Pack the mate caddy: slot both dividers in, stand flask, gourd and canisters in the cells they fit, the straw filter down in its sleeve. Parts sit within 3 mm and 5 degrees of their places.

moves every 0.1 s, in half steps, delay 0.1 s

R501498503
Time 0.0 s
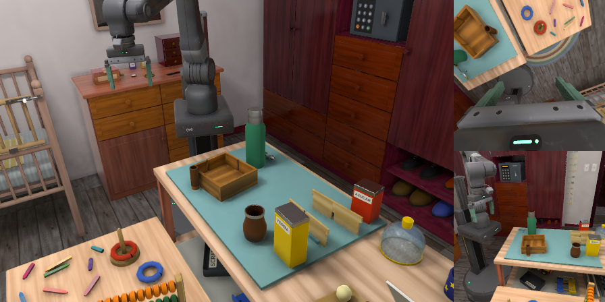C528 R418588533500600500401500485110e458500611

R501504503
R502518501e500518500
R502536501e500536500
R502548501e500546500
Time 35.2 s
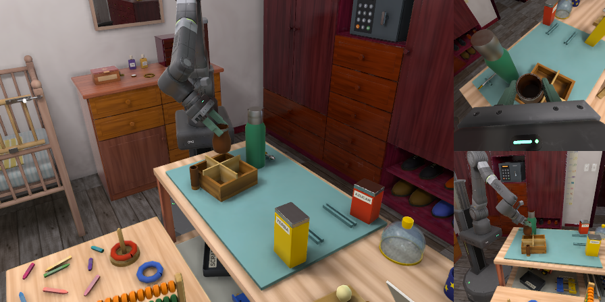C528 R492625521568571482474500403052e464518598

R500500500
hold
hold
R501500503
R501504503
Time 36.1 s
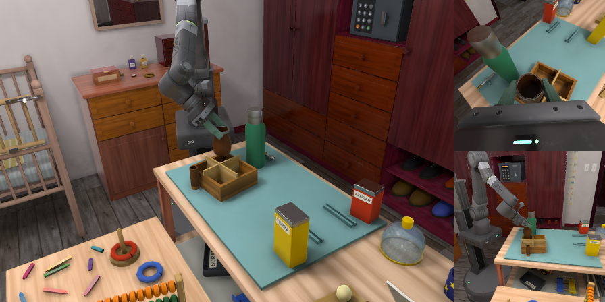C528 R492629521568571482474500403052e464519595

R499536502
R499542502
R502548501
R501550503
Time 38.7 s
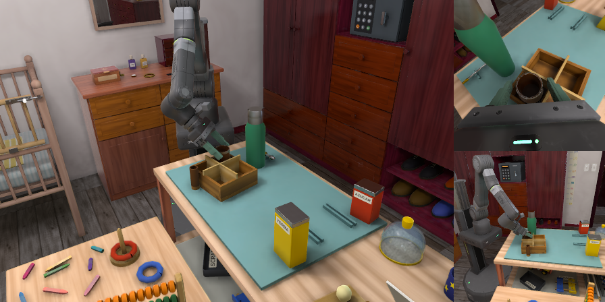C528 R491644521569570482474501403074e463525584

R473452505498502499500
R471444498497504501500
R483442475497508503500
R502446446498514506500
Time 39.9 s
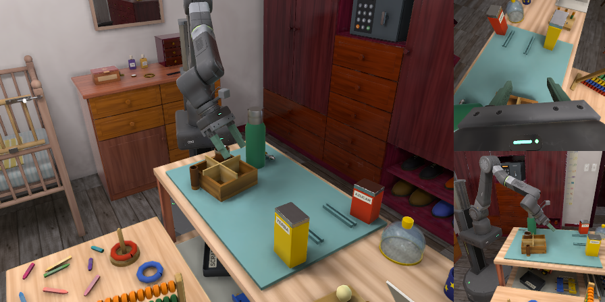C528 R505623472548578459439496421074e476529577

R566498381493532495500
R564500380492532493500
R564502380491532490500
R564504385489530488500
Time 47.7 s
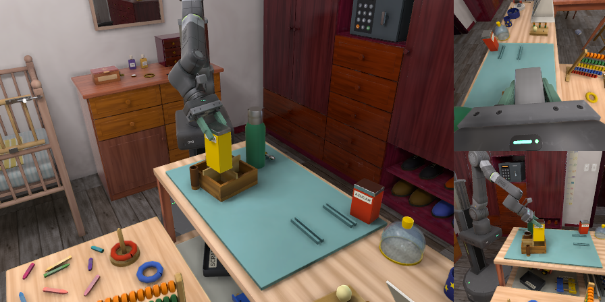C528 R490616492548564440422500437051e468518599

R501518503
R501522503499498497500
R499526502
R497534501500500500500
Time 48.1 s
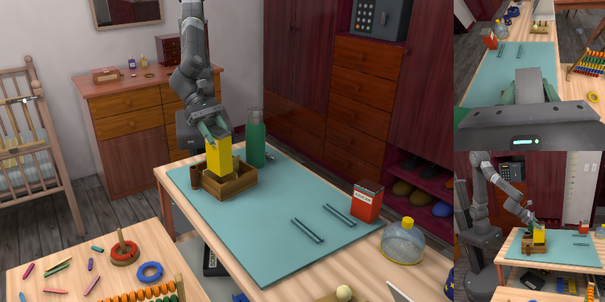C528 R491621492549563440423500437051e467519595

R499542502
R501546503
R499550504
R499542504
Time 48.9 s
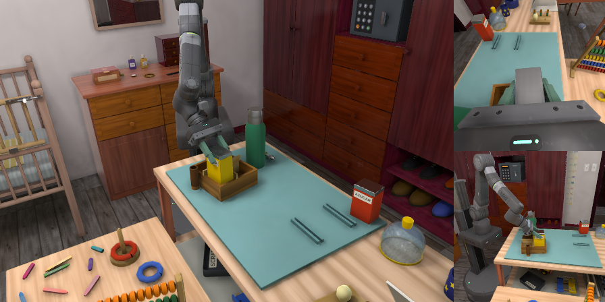C528 R491636492549563440422500437051e466524585

hold
R499502502500500500526
hold
hold
hold
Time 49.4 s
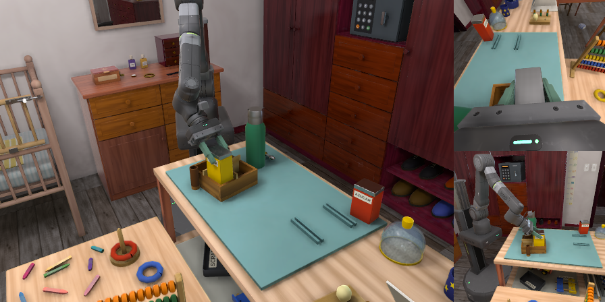C528 R491637492549563440422500437055e466524585

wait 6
R501498503
hold
R501498503
hold
hold
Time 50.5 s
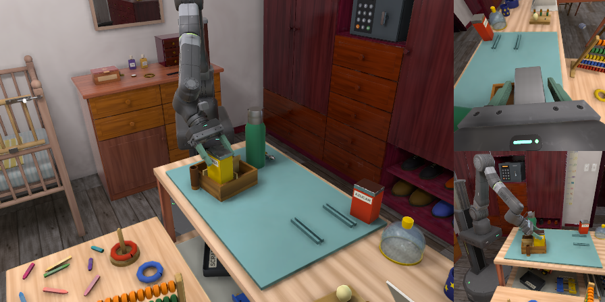C528 R491637492549563440422500437077e466524584

R499496502
R499490504
R495478509
R490468516
R484456520
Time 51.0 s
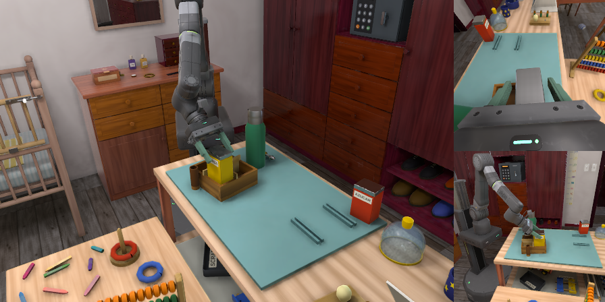C528 R490633494549563440422500437077e466522588

R483446524
R485436531496500499500
R492430540494498500500
R505426551494496500500
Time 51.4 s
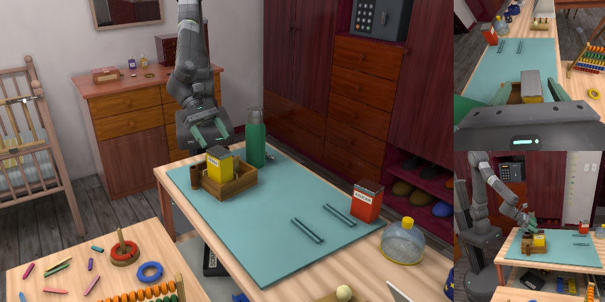C528 R486620500549562439423499437077e465517602

R525426562493494502500
R539434569495490502500
R550444573497488503500
R561458575499484502500
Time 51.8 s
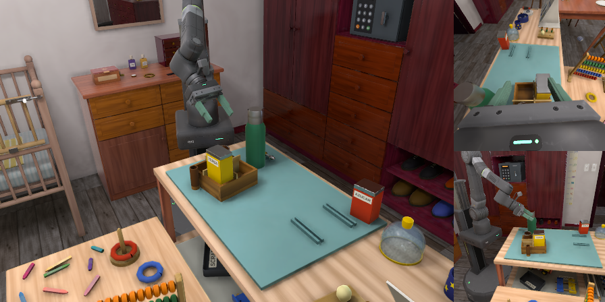C528 R494606514552560440427495432077e466512623

R567468575503482503500
R571480574507480505500
R572492572509478505500
R565508563511480506500
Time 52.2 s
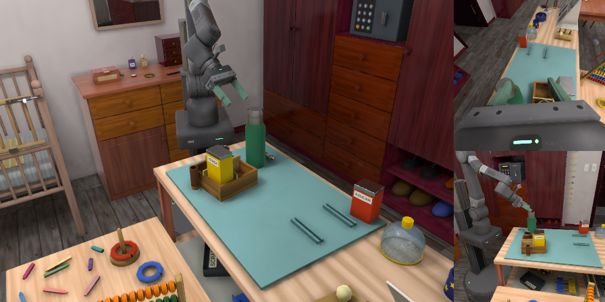C528 R509601530558564450438496422077e465512637

R553522553513482507500
R536530536511488504500
R519530519508494503500
R507522509503498503500
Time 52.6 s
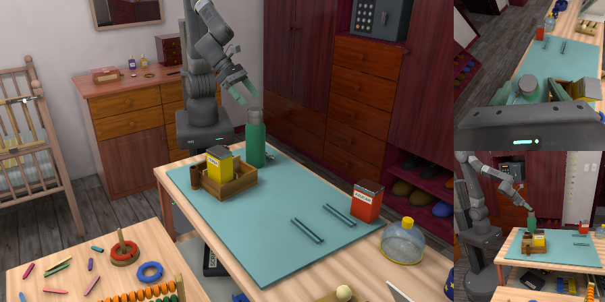C528 R517607538560570460445500417077e465512636

R501512503
R500506500
hold
hold
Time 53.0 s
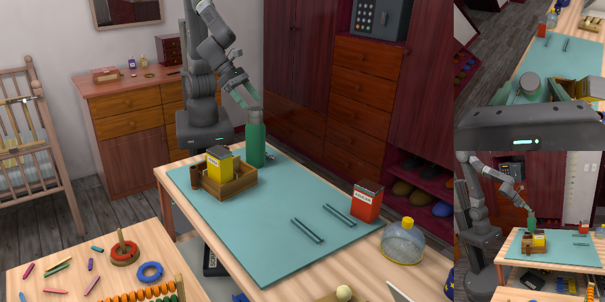C528 R518609538559570461445500417077e466512635

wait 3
R498500499
hold
hold
R500498500
hold
R500500500
R500502500
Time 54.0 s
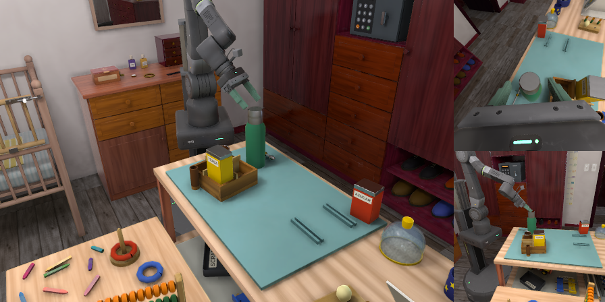C528 R518609538559570461445500417077e466512634

R503506499
R506516496502500501500
R511526493
R514538490
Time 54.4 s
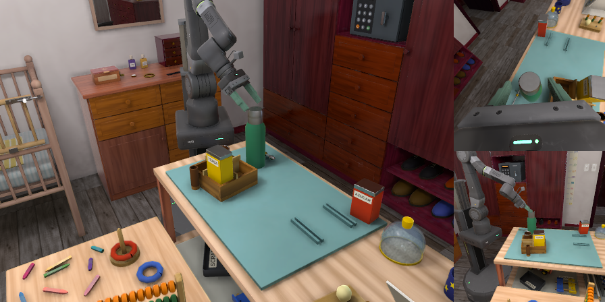C528 R519612537559571461445500417077e467512631

R517544489
R517540489
R513532492
R508518496
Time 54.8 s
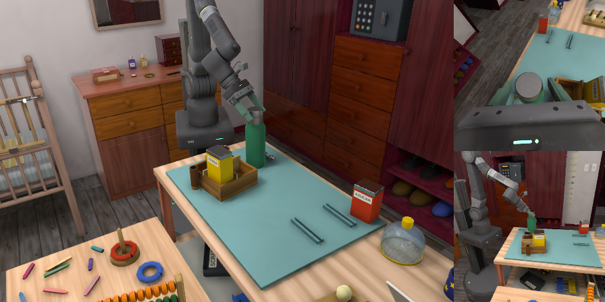C528 R522621535559571461445500417077e471513622

R503508499
R500502500
hold
hold
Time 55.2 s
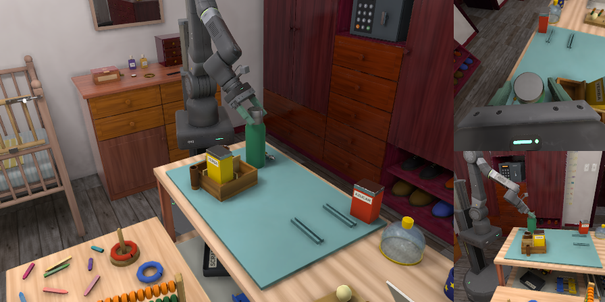C528 R523622534559571461445500417077e472513621

hold
R499498502500498500460
R499498502500498500460
R500500500500500500460
R500500500
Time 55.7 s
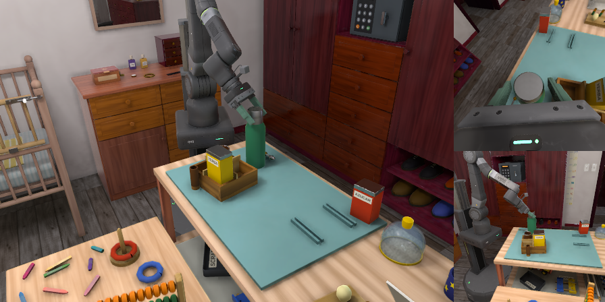C528 R523622534559571462446500416071e472513621

R499500502500500500460
R499498502500500500460
R500498500501500498490
R500498500501500498490
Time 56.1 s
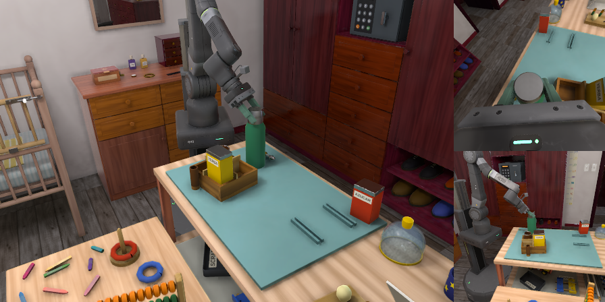C528 R523622534559571462445500416053e472513621

R499498502500500500490
hold
hold
hold
hold
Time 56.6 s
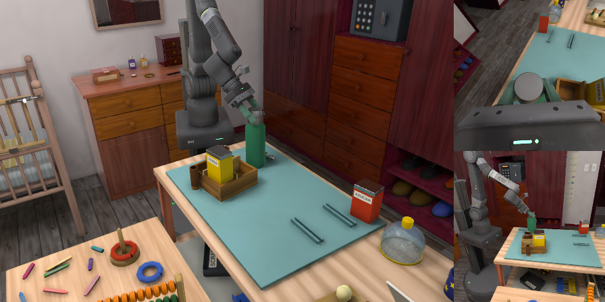C528 R523622534559571461446500416053e472513621

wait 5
R499496502
R499490502
R499476502
R498458499
R494436494498502495500
R488418485496504492500
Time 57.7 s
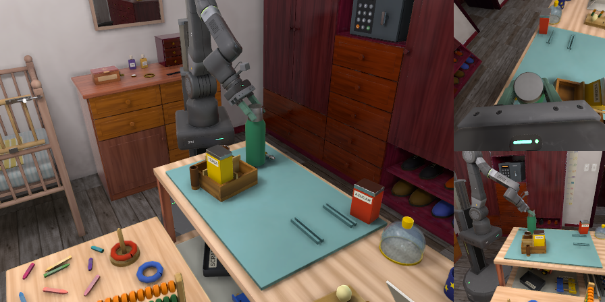C528 R523616534559571462445500416053e470512626

R479410469494508494500
R474414455494512494500
R466424439495516496500
R462434429498520499500
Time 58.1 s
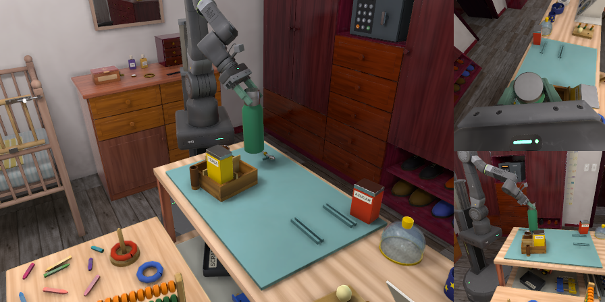C528 R518599526559567456440501420053e467512631

R457452423500522500500
R457470425502524501500
R458494432503522503500
R466510446502518505500
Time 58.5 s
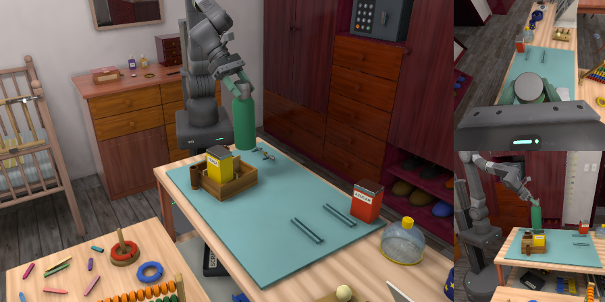C528 R509591510550569448428501431053e469512625

R478524467503512503500
R488526485502508501500
R495518496
R497508501
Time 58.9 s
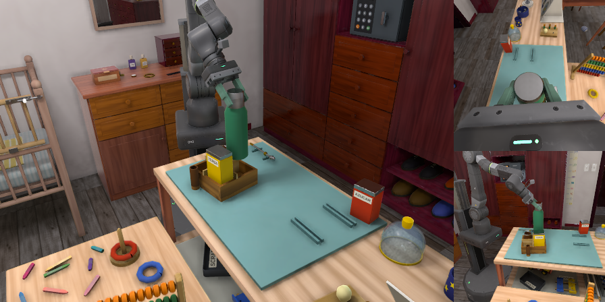C528 R505596503545571445422500437053e470513619

hold
hold
R499496504
hold
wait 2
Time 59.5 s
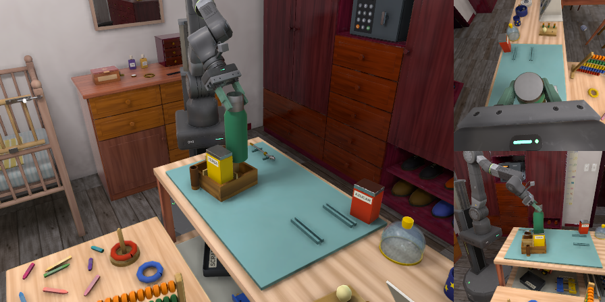C528 R505597503545571446422501437053e470513618

R499498504
R499502504
R499510502
R501518503
R501524504
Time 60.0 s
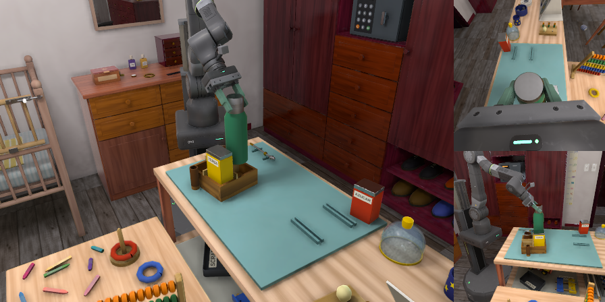C528 R505600503545571445422501437053e471513617

R499526504499500502500
R497532503
R499540504
R499546504
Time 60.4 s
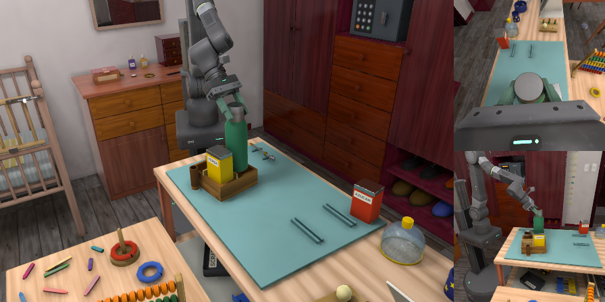C528 R505608503544571445422500437053e472514613

R499548504
R497540503
R497528503
R499514504
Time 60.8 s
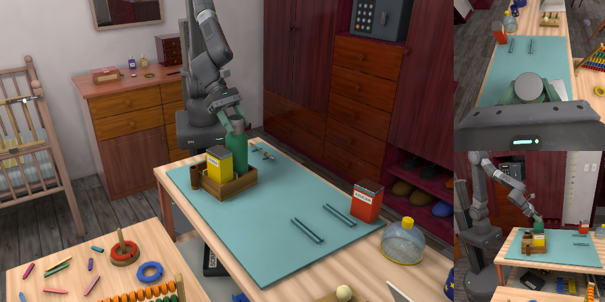C528 R505618503544571445422500437053e473516607

R499506504
hold
hold
R499498502500500500500
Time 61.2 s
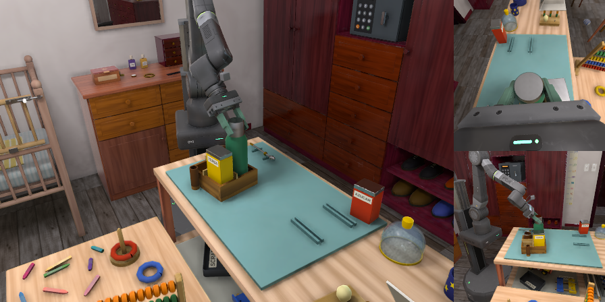C528 R505619503544571445422500437053e473516607

hold
R501502503500500500522
hold
hold
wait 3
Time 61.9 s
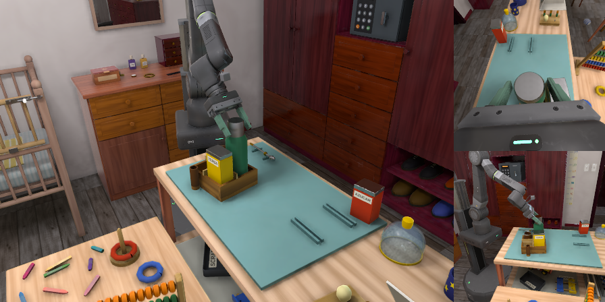C528 R505619503544571445422500437075e473516606

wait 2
R497494503
R496490505
R492476510
R489464513
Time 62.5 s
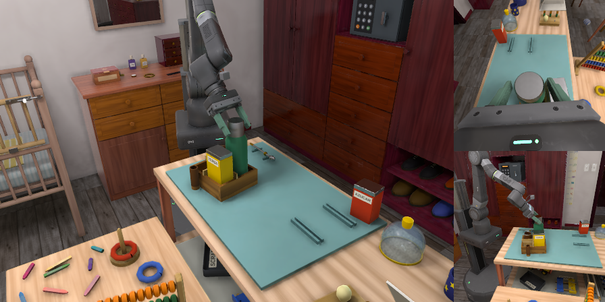C528 R504617504544571445422500437075e472515609

R485450518
R486444521
R499442515496500499500
R518448504495498496500
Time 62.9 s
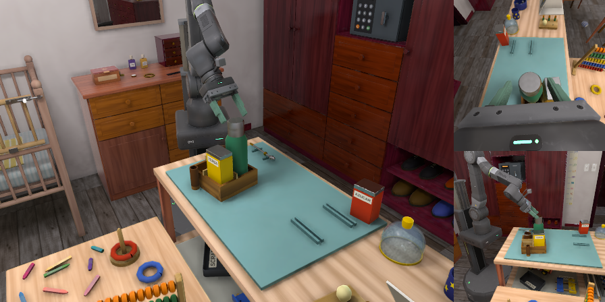C528 R502606508544570444422500437075e470513618

R547462487497496497500
R570480472498496499500
R589496459502494501500
R595506455502494501500
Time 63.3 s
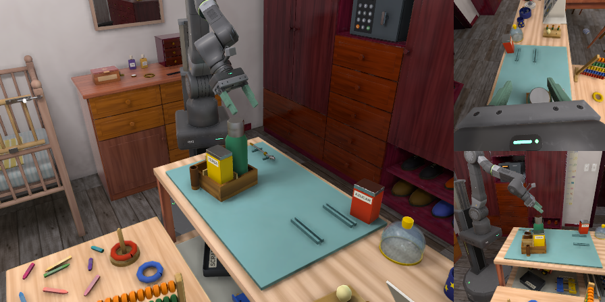C528 R516600502547569445424500435075e473514614

R595514453502496501500
R593518453504496501500
R591522452
R591524452502498501500
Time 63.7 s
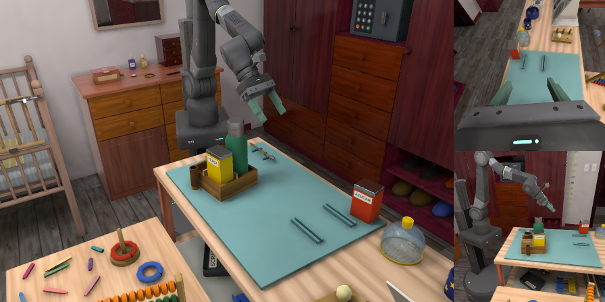C528 R536605491547571449426501433075e484519600

R591526454
R589528453500500500500
R589532453500502500500
R587532452
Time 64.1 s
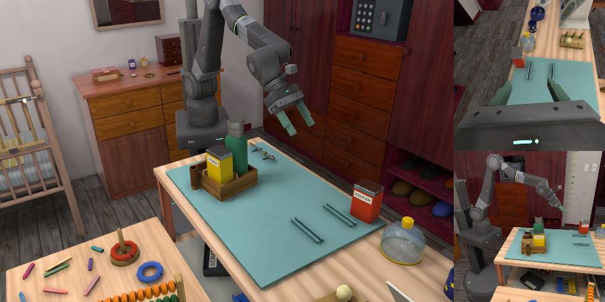C528 R556611481547572449426501433075e496528588

R587534452498502499500
R585536452
R584540454497504497500
R583542453497504497500
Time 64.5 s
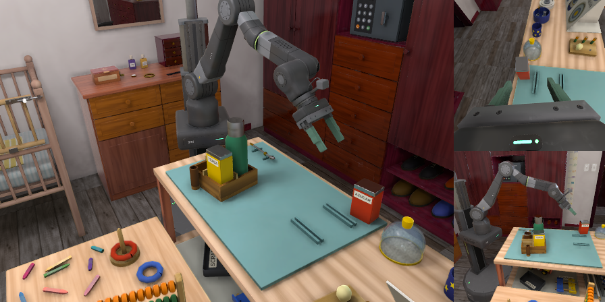C528 R574620470546572448425501434075e510540577

R577546455496504499500
R567548460496504499500
R549546471
R532538482
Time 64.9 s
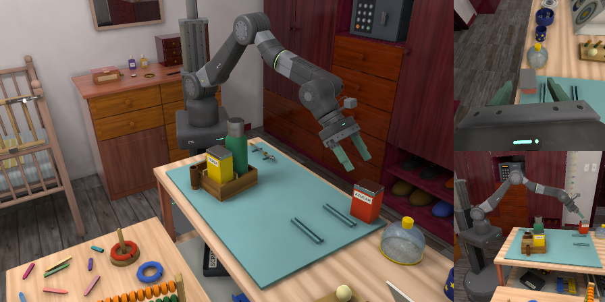C528 R589630461545571446423500436075e521555569

R513524492
R503512499
hold
R497500501
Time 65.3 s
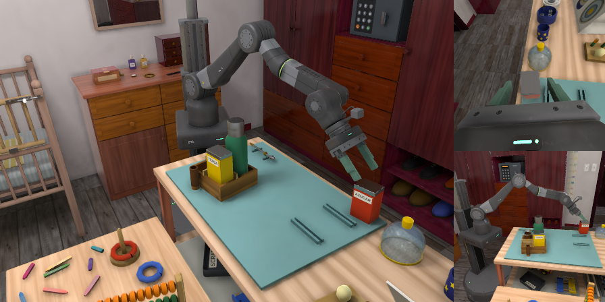C528 R592634460545570446423500436075e523558567

hold
hold
R497500501
R500502500
R501514496
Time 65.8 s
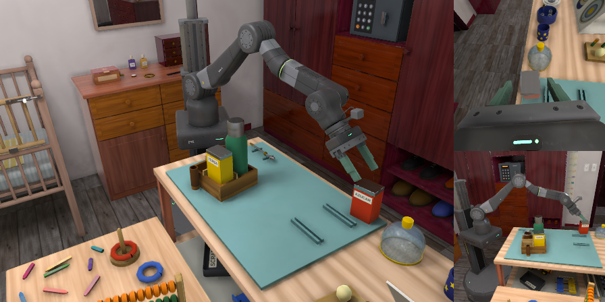C528 R592635460545570446423500436075e523559567

R505524491
R509536486
R512542485500502500500
R511540487
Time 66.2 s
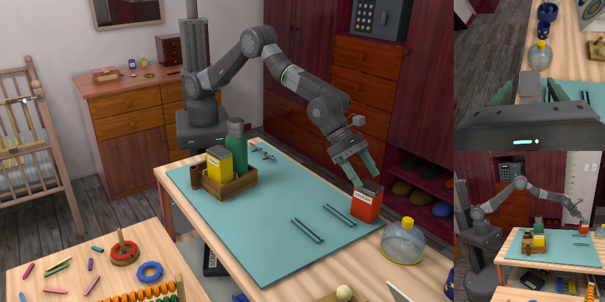C528 R593641457545571446423500436075e526565564

R508528490500500500500
R504516495
R501506498
hold
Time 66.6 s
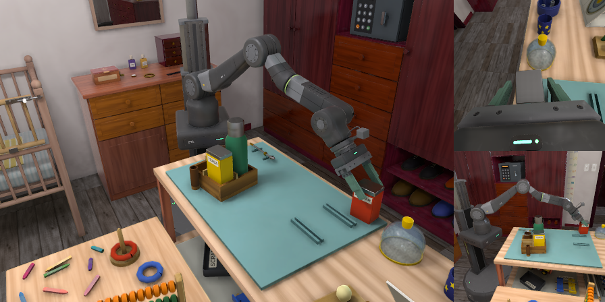C528 R595647455545571446423500436075e527570562

R497498501
hold
hold
R497498501500500500470
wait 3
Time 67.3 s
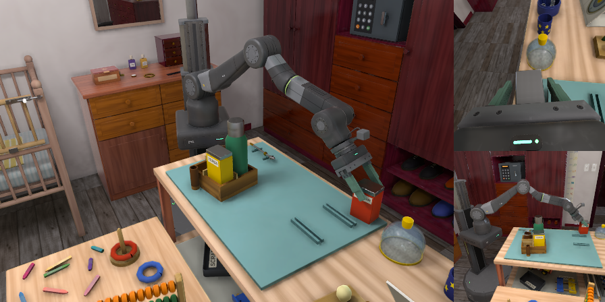C528 R595647455545571446423500436071e527570562

hold
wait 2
R499496502500500500492
hold
hold
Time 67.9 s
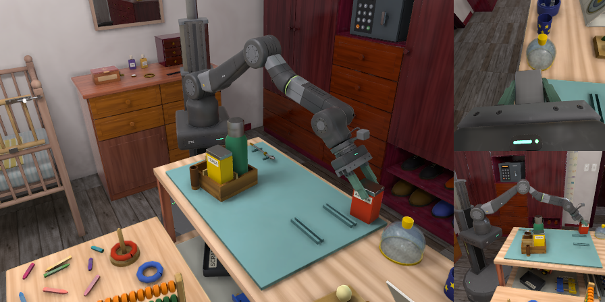C528 R595647455545571446423500436051e527570562

hold
R497494503
R497488503
R495470502
R487450500
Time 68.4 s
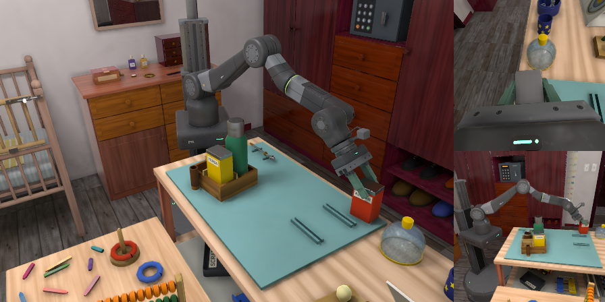C528 R595645455545571446423500436051e527569562

R465430496
R441422494
R416420491
R400424490
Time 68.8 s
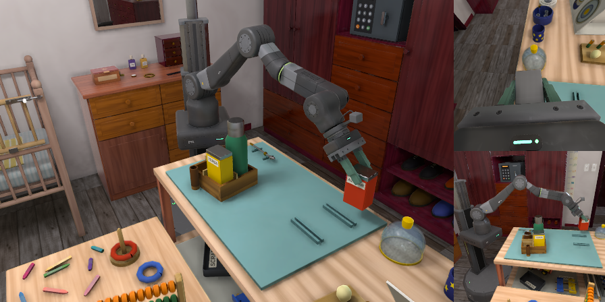C528 R584630454545571446423500436051e519558564

R391430491498502499500
R388434494
R386438500
R382440503
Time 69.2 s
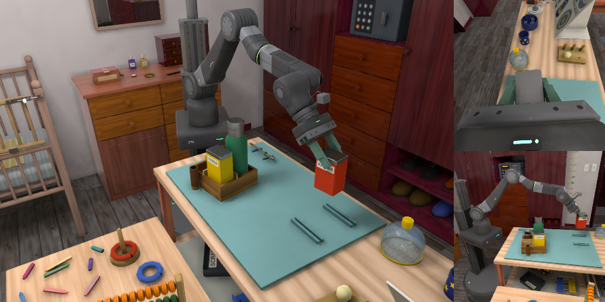C528 R560617452545570445422500437051e504545568

R382444509
R382448515
R384450527
R385452536498500499500
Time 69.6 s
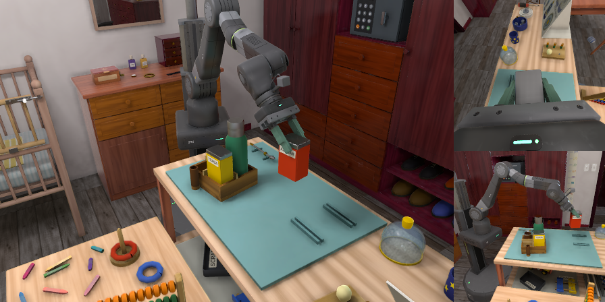C528 R535606455545570445422500437051e490534574

R388456547
R390460559
R397464569
R402470578500498500500
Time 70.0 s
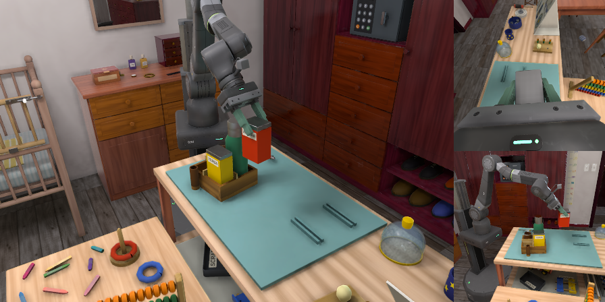C528 R512598467545570444422499437051e478523588

R408476586
R412482592
R416490598
R420500599
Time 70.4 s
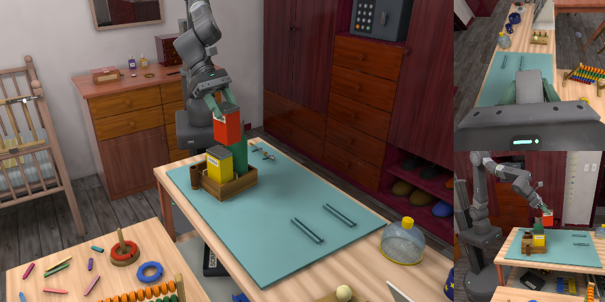C528 R493594487546569444423499436051e469516605

R427516597502502501500
R436532590504502501500
R452554570
R466572547
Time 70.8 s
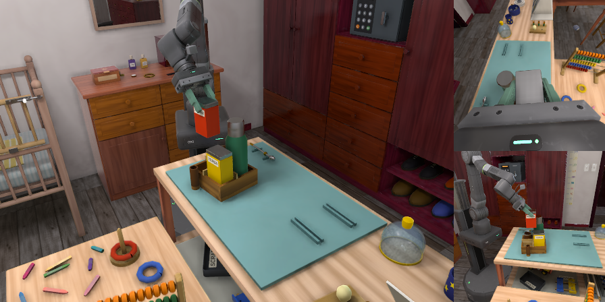C528 R480601505545570445422500437051e466513618

R483584524
R495586509502500501500
R499572502
R502552501
